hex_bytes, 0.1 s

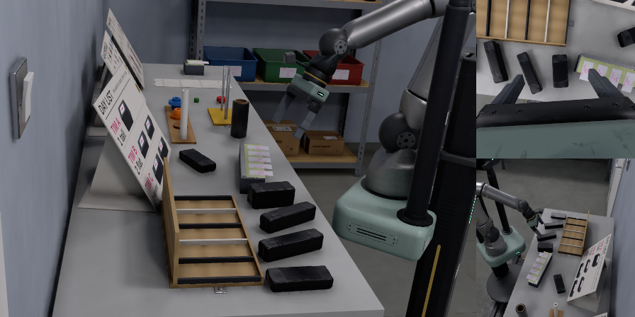R 155 454 1388, -43 89 -16, -35 0 94, 110. Base. Camera 1472, 3 37 93, 100 -8 0

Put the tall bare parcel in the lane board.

7BE800881800800800000800800800
